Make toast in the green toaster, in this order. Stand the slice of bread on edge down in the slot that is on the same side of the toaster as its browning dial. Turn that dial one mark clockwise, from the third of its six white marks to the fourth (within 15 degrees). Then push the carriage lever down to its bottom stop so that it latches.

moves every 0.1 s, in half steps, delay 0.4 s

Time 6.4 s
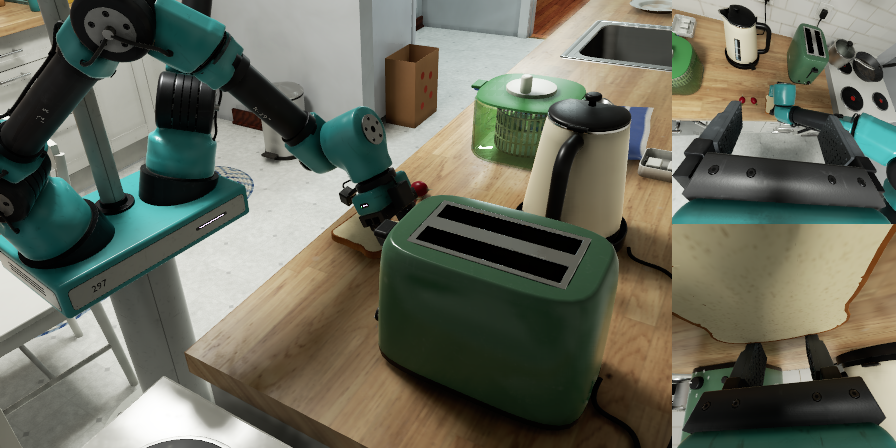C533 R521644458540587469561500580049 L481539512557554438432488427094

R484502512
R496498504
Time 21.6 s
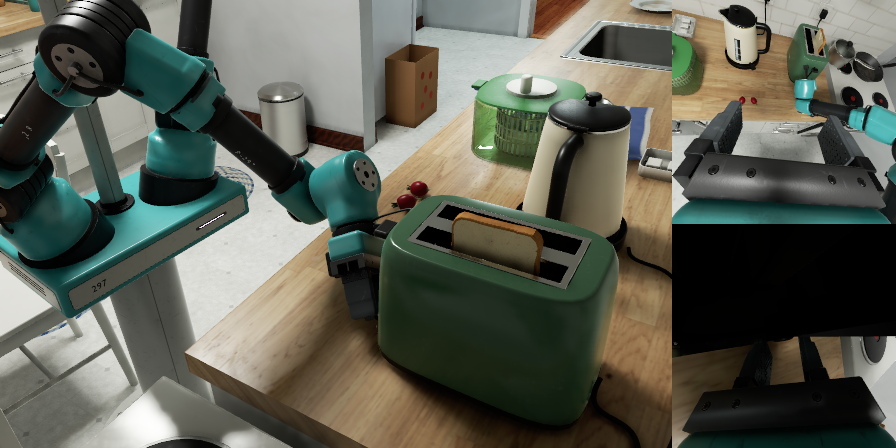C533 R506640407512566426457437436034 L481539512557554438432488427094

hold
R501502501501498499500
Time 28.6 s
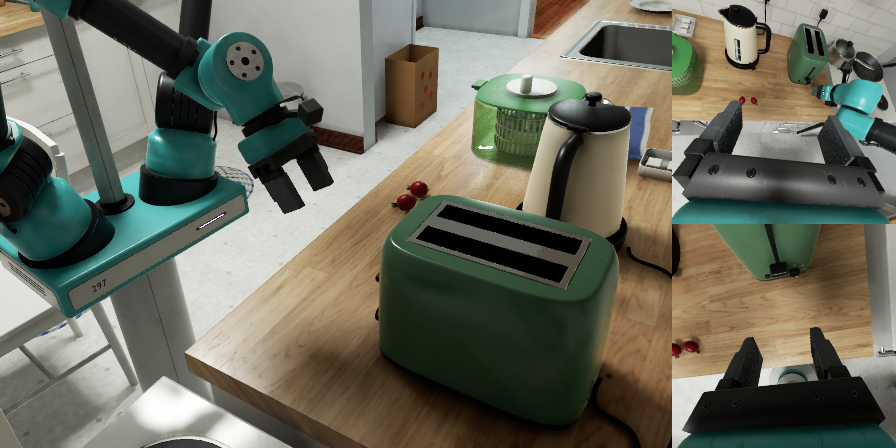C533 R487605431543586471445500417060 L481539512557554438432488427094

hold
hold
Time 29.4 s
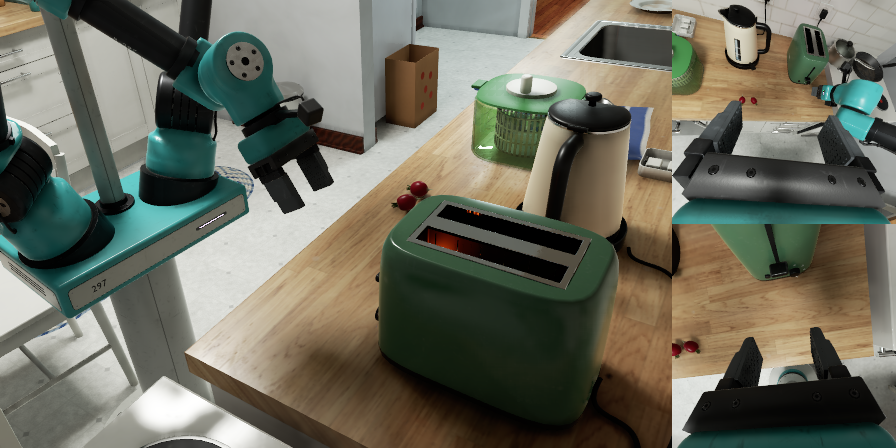C533 R487605431543586471445500417060 L481539512557554438432488427094

hold
hold
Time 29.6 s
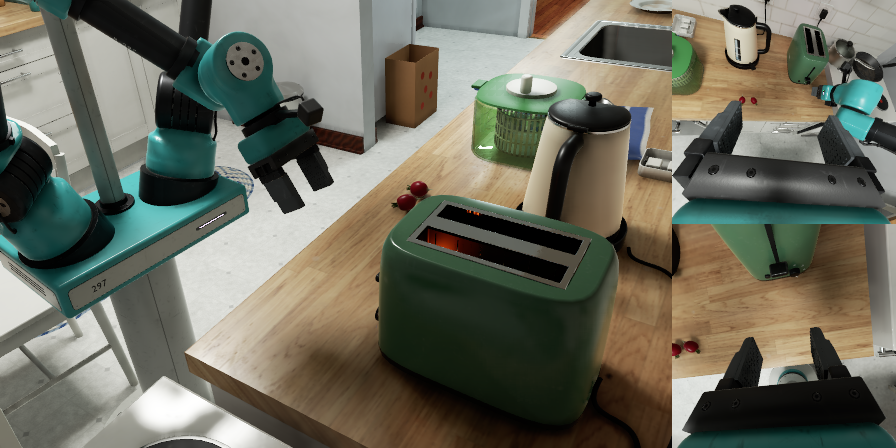C533 R487605431543586471445500417060 L481539512557554438432488427094

hold
hold
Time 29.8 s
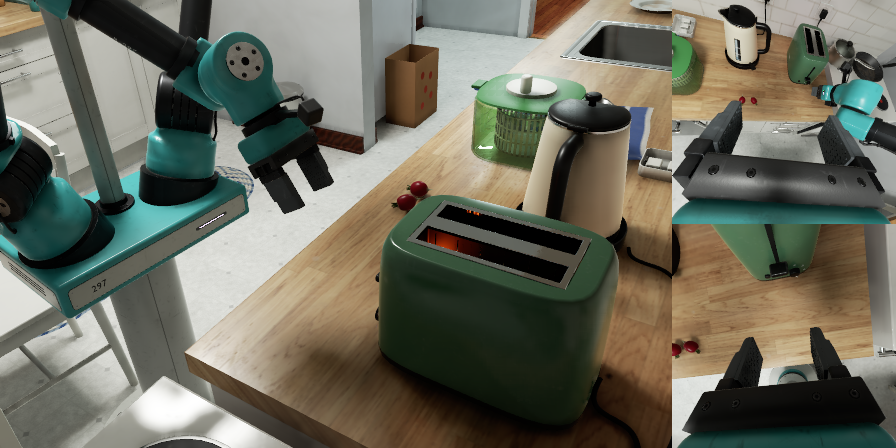C533 R487605431543586471445500417060 L481539512557554438432488427094

hold
hold
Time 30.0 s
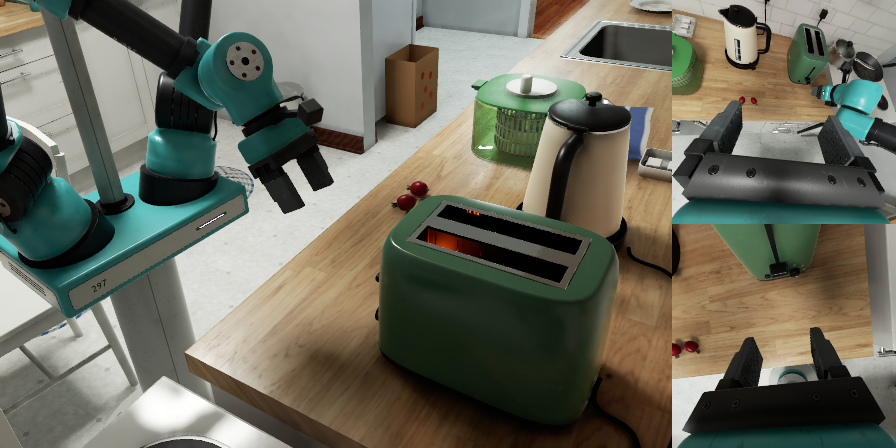C533 R487605431543586471445500417060 L481539512557554438432488427094

hold
hold
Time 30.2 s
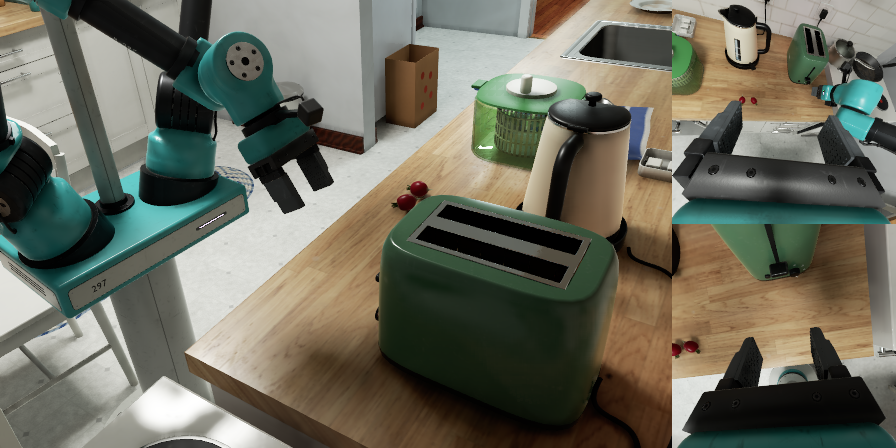C533 R487605431543586471445500417060 L481539512557554438432488427094

hold
hold
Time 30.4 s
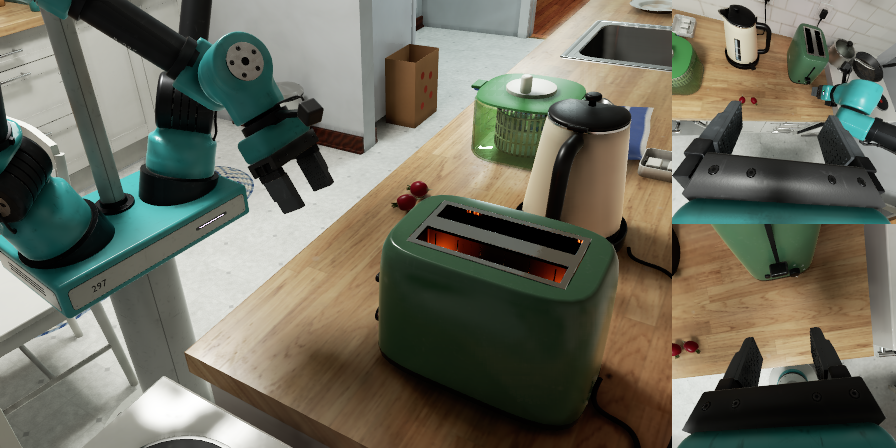C533 R487605431543586471445500417060 L481539512557554438432488427094

done
